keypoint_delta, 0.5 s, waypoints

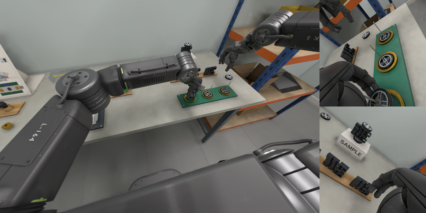R 312 290 469, 0 100 0, -6 0 100, 47, tips 13 10 105, 20 70 106, 5 69 105, -8 34 56, -17 33 50. L 158 373 367, 0 100 0, -73 0 -69, 37, tips 12 -9 104, 20 -59 106, 5 -59 105, -9 -36 47, -18 -35 43. Base. Camera 1222, 0 80 60, 100 0 0

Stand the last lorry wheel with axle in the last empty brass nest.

R500500500500501505501501496t500500500i500500500m500500500r500499500l500500500 L501517501510500512488500490t501485498i500509498m500506498r501501500l501501501 B500500500
